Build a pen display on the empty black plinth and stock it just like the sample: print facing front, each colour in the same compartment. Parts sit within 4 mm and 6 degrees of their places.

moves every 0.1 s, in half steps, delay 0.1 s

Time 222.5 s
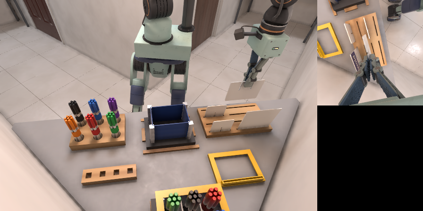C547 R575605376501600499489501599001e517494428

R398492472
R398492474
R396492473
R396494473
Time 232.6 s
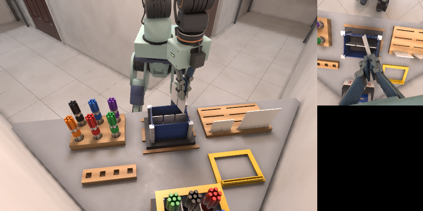C547 R518602357500600499589500545001e504490434

R454500479500534500500
R456510481500532502500
R463518484498528502500
R478522489498518500500
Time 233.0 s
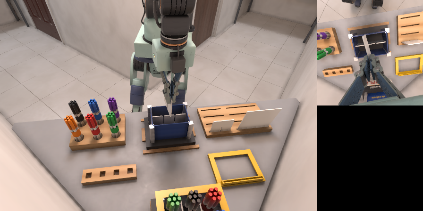C547 R507602353500600500598500520001e502491431

R491522497500508500500
R498514500
hold
hold
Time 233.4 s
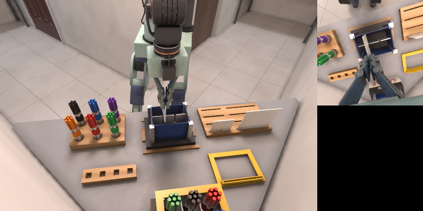C547 R504606352500600499599500512001e502492428

hold
R502506502
R502512502
R500518502
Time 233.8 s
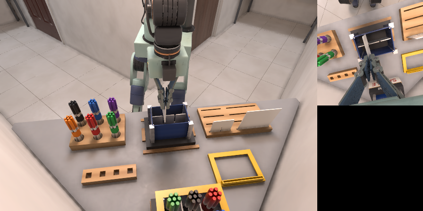C547 R505607352500600499599501512001e502492428

R500520500
R500522500
R500524500
R500532500
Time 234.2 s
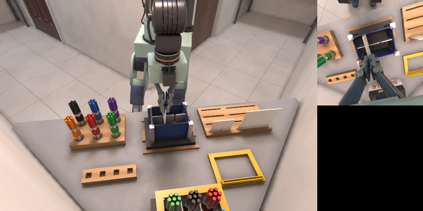C547 R505612352500600500599501512001e502493426

R500540500
R500536500
R500524500
R500518502
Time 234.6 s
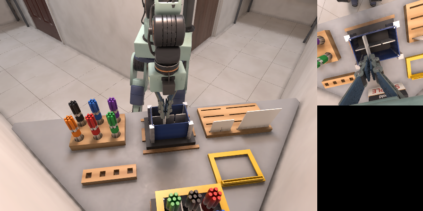C547 R505619352500600500599501512001e502495422

R500514500
R500518500
R500526500
R500536500
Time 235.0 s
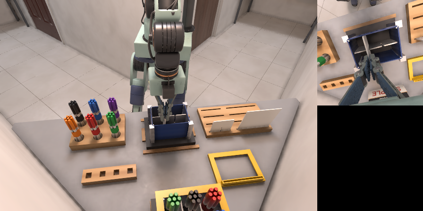C547 R505623352500600499599501512001e502496420

R500538500
R500530500
R500518500
R500508500
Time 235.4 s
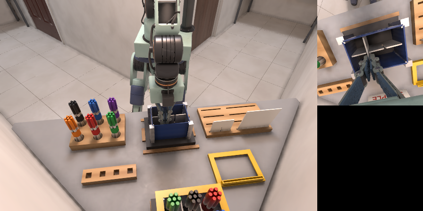C547 R505630352500600500599501512001e503499416

hold
hold
R500502502500500500510
R500502502500500500507
hold
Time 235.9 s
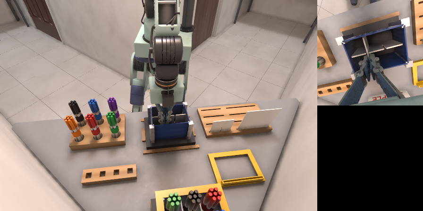C547 R505631352500600500599501512005e503499415

hold
R500494498
R500482498
R500466498
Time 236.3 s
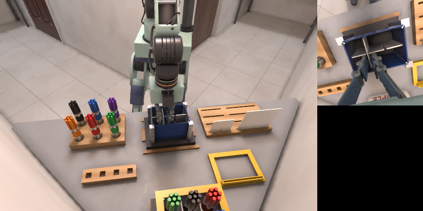C547 R505630352500600500599501512013e503499416

R500448500
R506446501500496500500
R516456501500488500500
R529472503500478500500
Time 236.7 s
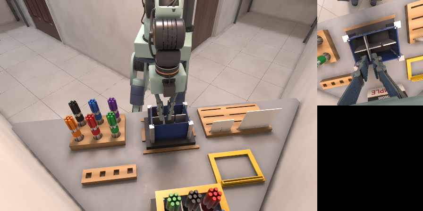C547 R505620352500600499599501514013e502496421

R541486503500470500500
R547498504502466500500
R549502504502464500500
R547504504500464500500
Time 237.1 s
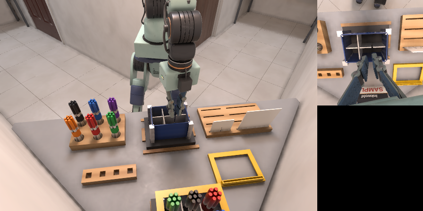C547 R515617353500600500593500536013e504495423

R550506506500464500500
R549508504500464500500
R547508504500464498500
R547506504500464498500
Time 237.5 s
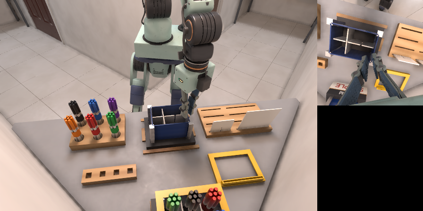C547 R524618354499600499582501558013e506495422

R549506504500464500500
R549506504500464500500
R547508504500466500500
R548508506500464500500
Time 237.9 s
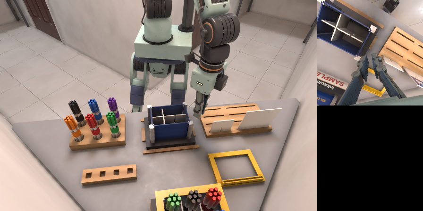C547 R536620355500600499560501580013e508497420

R547506504500466498500
R549506504500464498500
R549506504500464500500
R549506504500464500500
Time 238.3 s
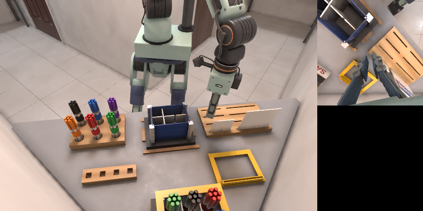C547 R546621356500600500537500593013e511499418

R547506504500466500500
R547508504500466500500
R548510506500464498500
R548512506500464498500
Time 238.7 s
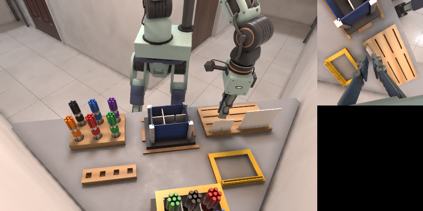C547 R557623357500600500511500599013e514501415

R545516505500466500500
R535520502500476500500
R520522501500486498500
R506516501
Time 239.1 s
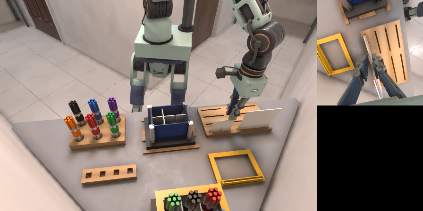C547 R565627358500600500489500599013e518505411

hold
R498502500
hold
hold
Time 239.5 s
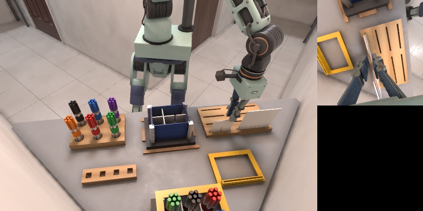C547 R566628358501600500488500599013e518506410

hold
R500508500
R500518500
R500530500e513512492
R500534500
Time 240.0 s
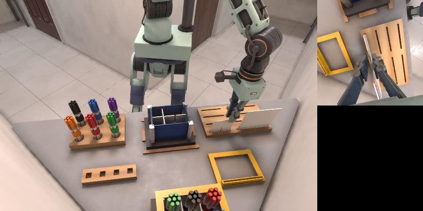C547 R566630358501600500488500599013e518507410

R500528500
R500516500
hold
R500502500
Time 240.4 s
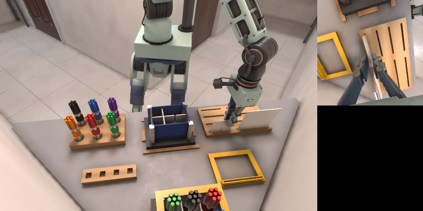C547 R566636358501600500488500599013e520509408

R500500500500500500487
hold
hold
hold
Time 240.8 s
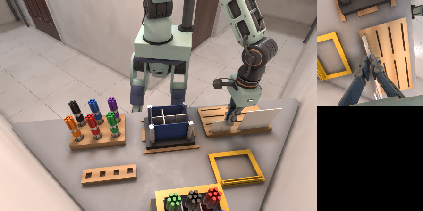C547 R566636358501600500488500599002e520509408

hold
hold
R500498500
R500490500
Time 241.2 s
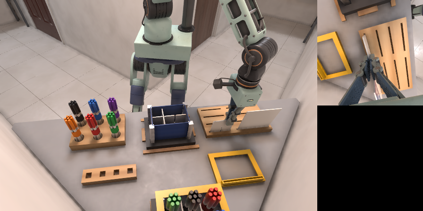C547 R566636358501600500488500599001e520509408

R500478500
R498462500500502500500
R492452499500506500500
R479448497500518500500
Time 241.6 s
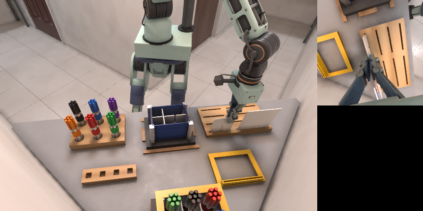C547 R566631358501600500489500599001e519507410

R467452495500530500500
R461458496502534500500
R461466496502534502500
R461470494500536502500
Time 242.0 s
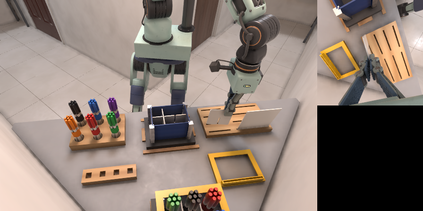C547 R559621357501600500508500600001e515501416

R459470497500536500500
R459472499500534500500
R461472496500536502500
R461472494500536502500
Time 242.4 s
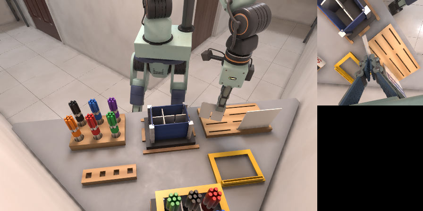C547 R551614357501600499534500594001e512497421

R461472496500534500500
R461472496500534500500
R461472496500536500500
R461472496502536500500
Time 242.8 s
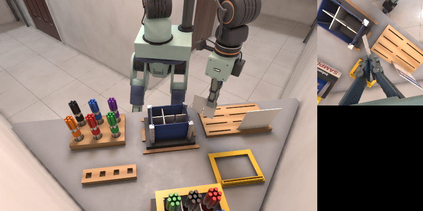C547 R543609356501600499555501583001e509494425

R459470497502536502500
R459472495500536502500
R461474496500536500500
R461478496500534500500
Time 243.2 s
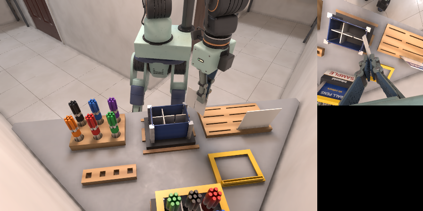C547 R533602355500600499578500563001e507492429

R461480496500534500500
R463484496500534500500
R461488496500536502500
R459498497500536502500
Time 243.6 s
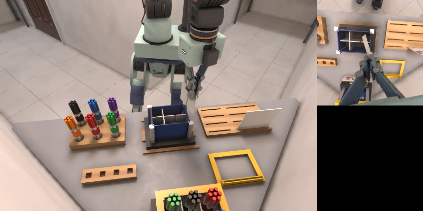C547 R525597354501600499592500540001e505491432

R461510496500534500500
R469528497500526500500
R479542497500520500500
R489540498
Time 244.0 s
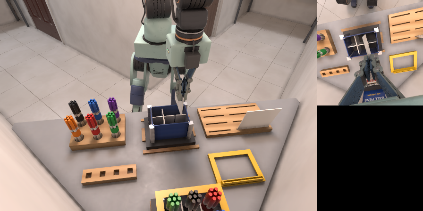C547 R517600353500600499599500517001e504491432

R496530501498504500500
hold
R500504500
R500500500
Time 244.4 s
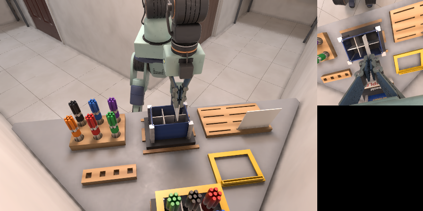C547 R515606353500600499599500511001e504492429

hold
hold
R500506502
R500512502
R500518502
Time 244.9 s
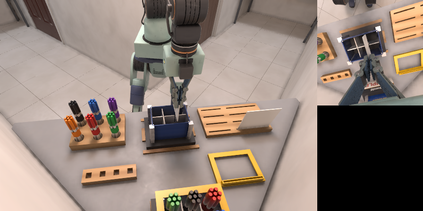C547 R515607354500600499599500512001e504492429

R500520500
R500522500
R500524500
R500532502
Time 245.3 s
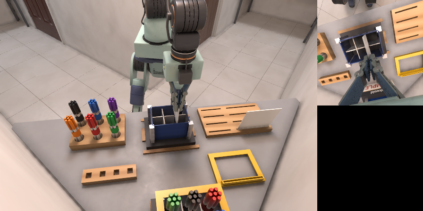C547 R515612354500600499599500512001e504493427

R500540500
R500536500
R500526500
R500516500
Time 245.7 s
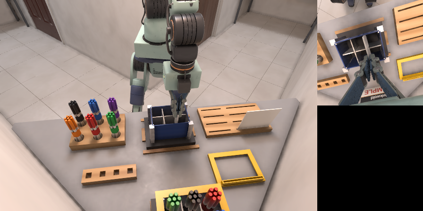C547 R515619354500600499599500512001e505495423

R500514500
R500518500
R500524500
R500534500
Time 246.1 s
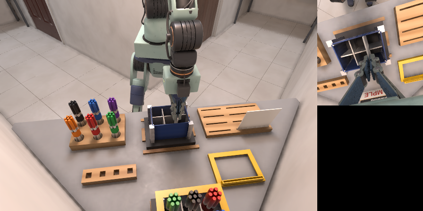C547 R515623354500600499599500512001e505496421

R500540500
R500532500
R500518500
hold
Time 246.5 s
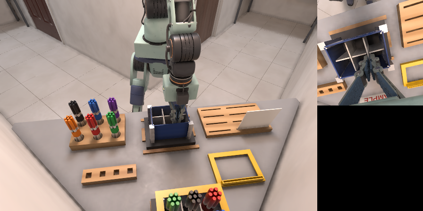C547 R515630354500600499599500512001e506499417

hold
R500502500500500500510
R500502500500500500507
hold
hold
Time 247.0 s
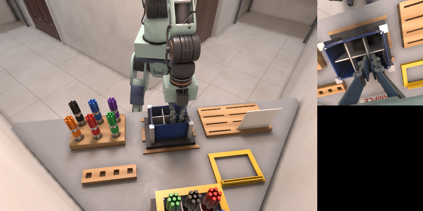C547 R515631354500600499599500512011e506499416

R500496500
R500488500
R500474500
R502454500500498500500
